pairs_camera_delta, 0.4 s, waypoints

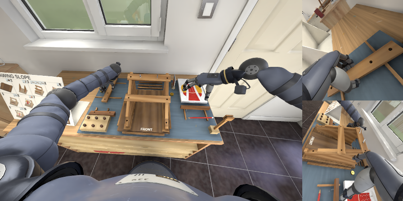R 227 -37 518, -12 56 82, -87 -45 18, 96, tips 15 -12 123, 24 106 124, 7 107 125, -10 40 66, -22 39 60. L -322 -88 780, 0 61 79, 100 8 -6, 34, tips 16 -23 124, 21 -72 125, 4 -73 125, -13 -72 122, -27 -71 109. Base. Head 6 52. Camera 1377, 0 -61 -79

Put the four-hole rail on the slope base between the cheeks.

R: position x=+0 y=+0 z=+0 thumb thumb_x=+0 thumb_y=+0 thumb_z=+0 index index_x=+0 index_y=+0 index_z=+0 middle middle_x=+0 middle_y=+0 middle_z=+0 ring ring_x=+0 ring_y=+0 ring_z=+0 little little_x=+0 little_y=+0 little_z=+0 | L: position x=-1 y=-5 z=-7 grip=-15 thumb thumb_x=+1 thumb_y=-20 thumb_z=-5 index index_x=+0 index_y=+11 index_z=-2 middle middle_x=+0 middle_y=+8 middle_z=-2 ring ring_x=+1 ring_y=+5 ring_z=-1 little little_x=+0 little_y=+1 little_z=+0 | base forward=+0 left=+0 turn_left=+0.0
